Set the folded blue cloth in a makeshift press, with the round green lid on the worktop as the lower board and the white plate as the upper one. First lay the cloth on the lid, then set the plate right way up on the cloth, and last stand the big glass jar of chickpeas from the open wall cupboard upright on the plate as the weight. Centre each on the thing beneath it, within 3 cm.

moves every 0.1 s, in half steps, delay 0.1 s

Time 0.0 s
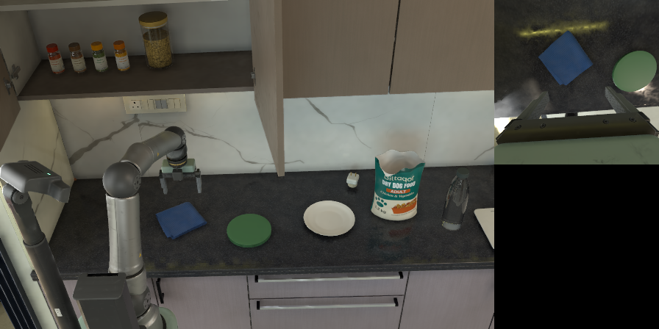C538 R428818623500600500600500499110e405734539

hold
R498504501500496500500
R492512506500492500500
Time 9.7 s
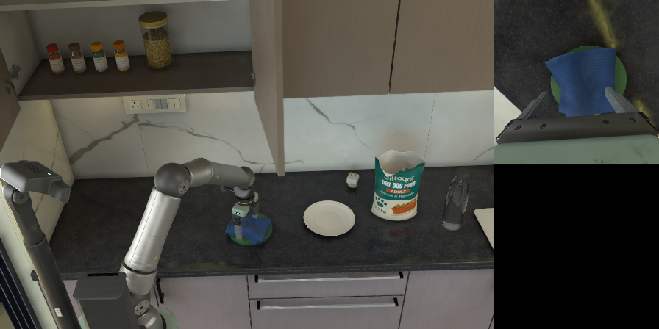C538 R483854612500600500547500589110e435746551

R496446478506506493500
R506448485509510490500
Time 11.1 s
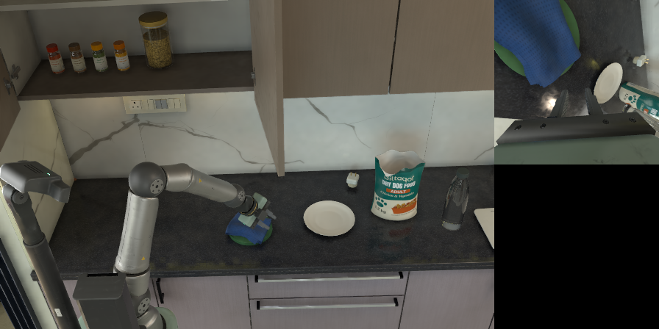C538 R508844605554578532555439557022e422740546

R578514496529498479500
R581520499530496481500
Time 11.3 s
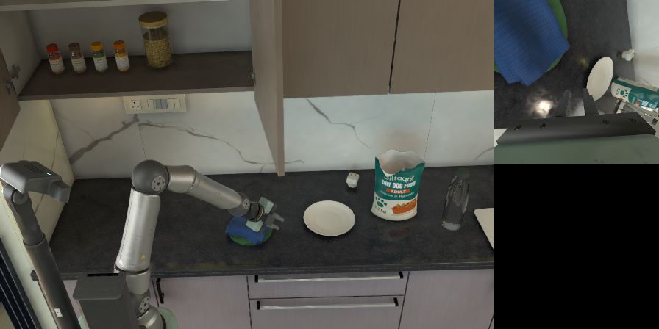C538 R517845605560569539549429550021e426743551

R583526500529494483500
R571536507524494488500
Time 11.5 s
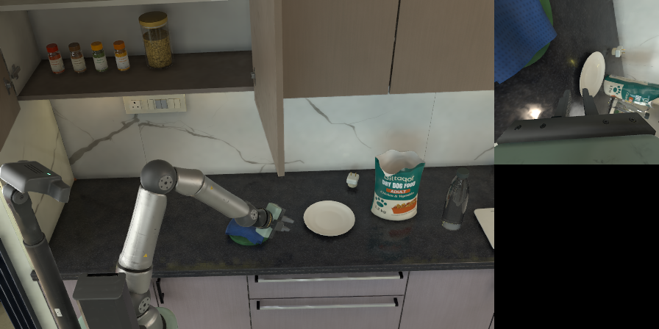C538 R526847605564560548544420542021e433747555

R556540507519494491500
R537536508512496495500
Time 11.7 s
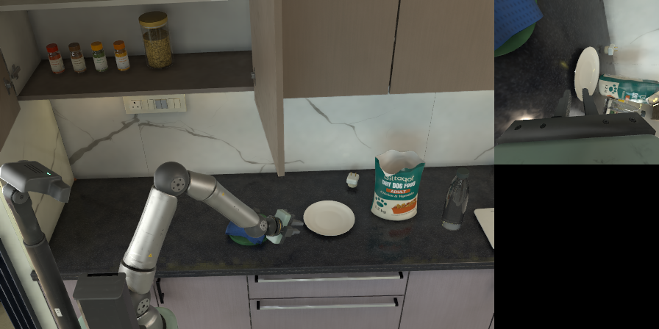C538 R533852606565553554539415536021e441753558

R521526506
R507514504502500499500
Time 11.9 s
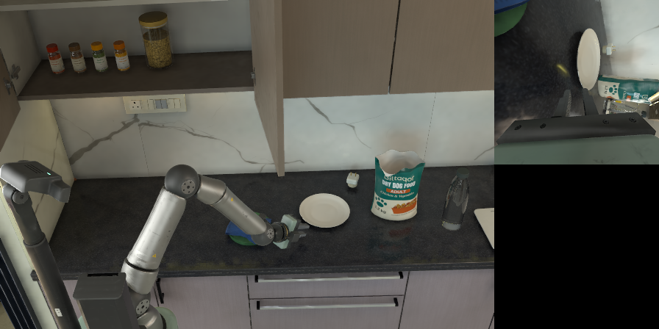C538 R537855606565551557538414534021e444756560

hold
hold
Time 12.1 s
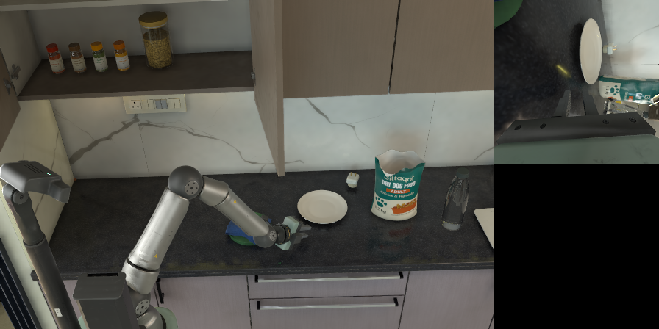C538 R537856607565550557538413533021e444756560

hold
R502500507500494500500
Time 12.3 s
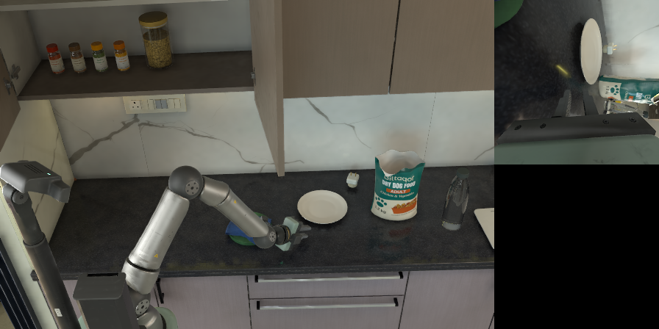C538 R537856607565550557537413533021e444756560

R504500516500486500500
R508500523500480500500
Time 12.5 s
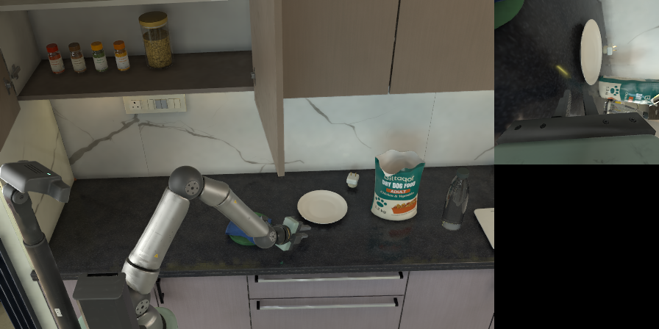C538 R538856608563550560536413534021e446757559

R510500532500474500500
R511504534500470500500
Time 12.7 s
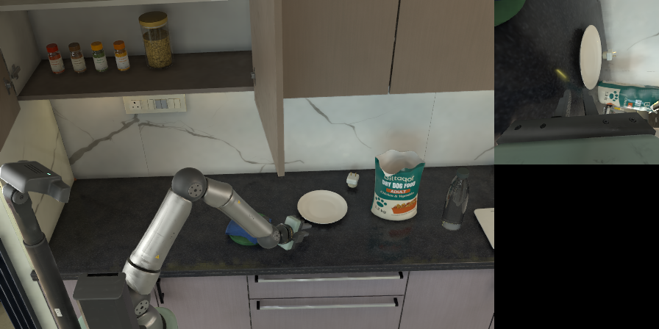C538 R538856611558550565533413537021e449758558

R513508537500470500500
R515514537500478500500
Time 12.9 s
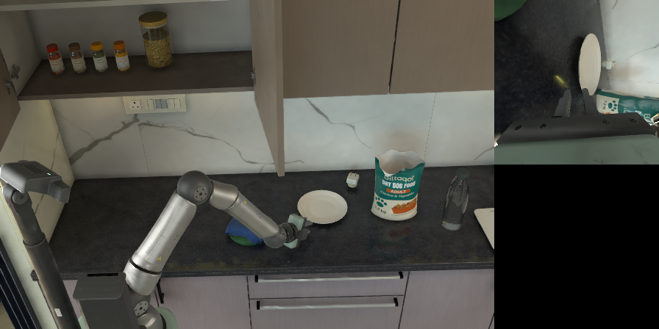C538 R539857614552550570530413540021e452759557

R517516536500486500500
R516512531
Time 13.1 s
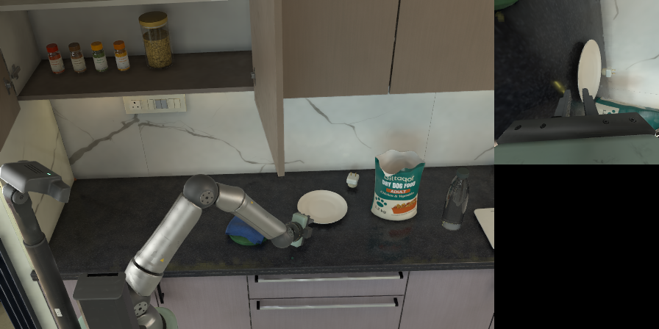C538 R542859619544550574525413543021e457764558

R514506525500498500500
R510504523
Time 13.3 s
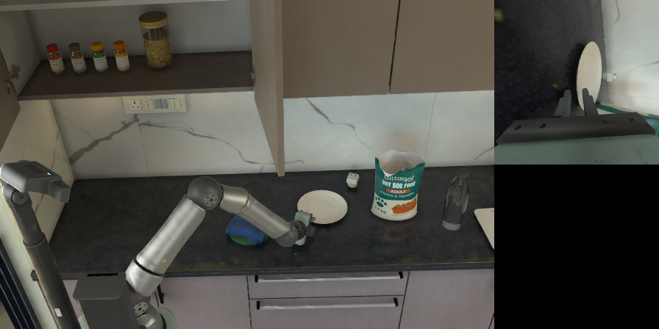C538 R543859622543550575525413543021e458765558

R511504522500500500479
R507504514
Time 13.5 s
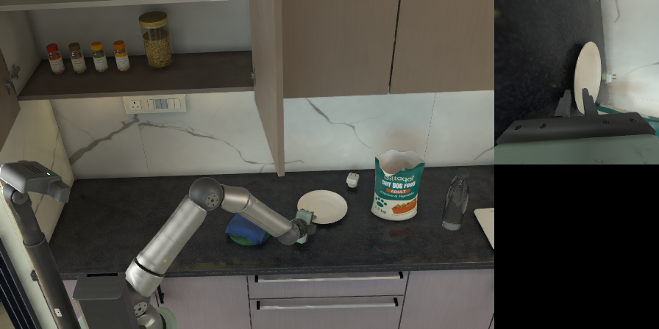C538 R544859624543550575525413544021e458766559

hold
hold
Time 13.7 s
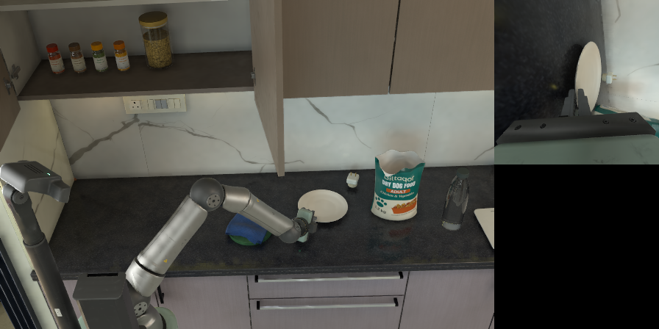C538 R545860626543550575525414544003e459768560

hold
hold
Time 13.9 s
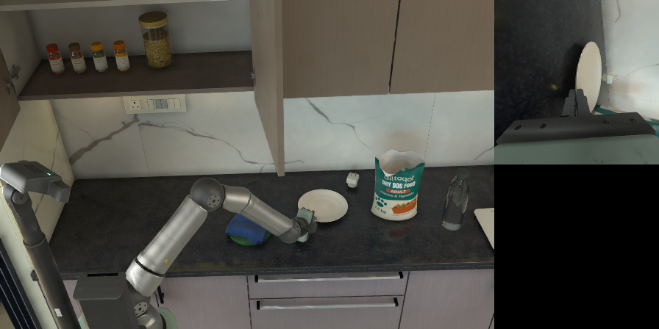C538 R545860626543550575525413544003e459768560

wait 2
R502496499
hold
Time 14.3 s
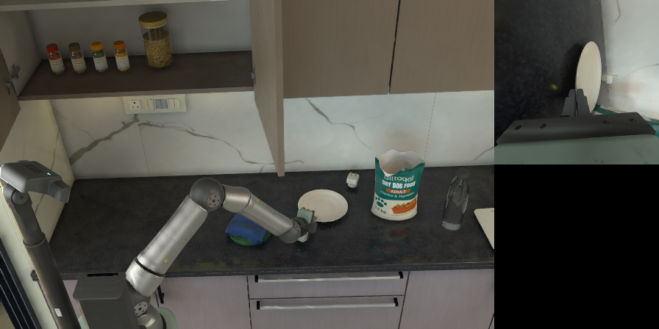C538 R545860626543550575525414544003e459768560

hold
hold
R498486499
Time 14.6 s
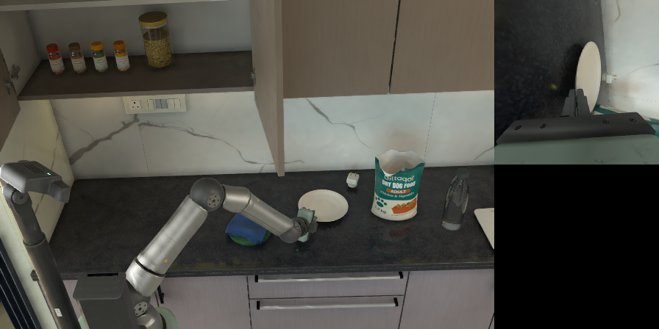C538 R545860625543550575525414544003e459768559

R498474499
R498464499
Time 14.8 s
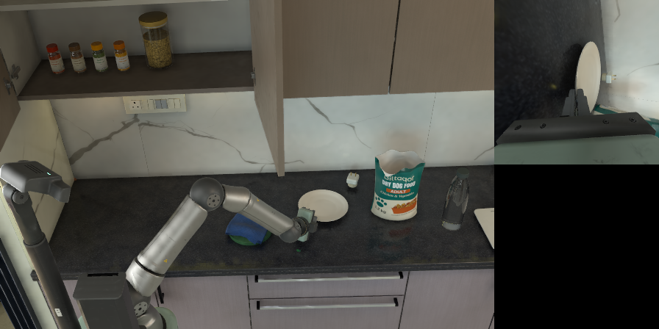C538 R545859625543550575525414544003e458767559

R498460499
R494454498
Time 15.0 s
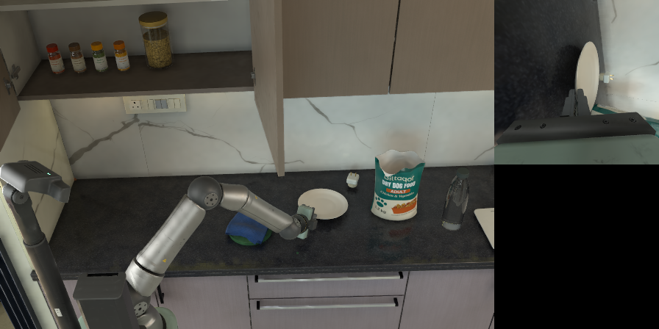C538 R545854625543551575525414544003e456763557

R492454498504498499500
R490454497
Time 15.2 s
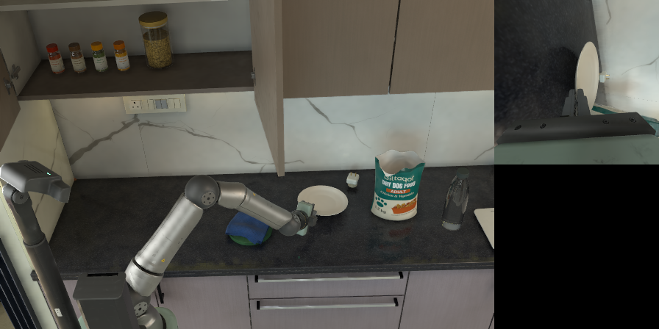C538 R544849625543551575525414544003e454761556

R489456493503498497500
R481452493503498497500
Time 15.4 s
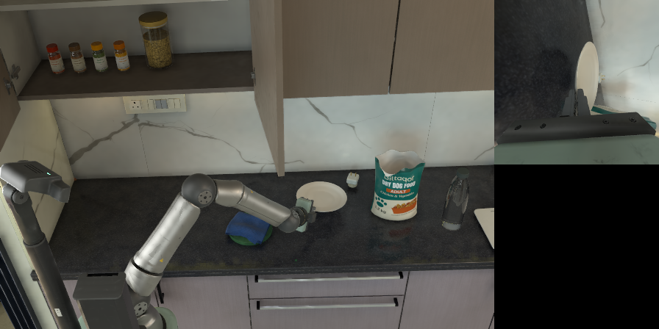C538 R543845624542550576525414544003e452758554

R474448489504496499500
R461446483504494499500
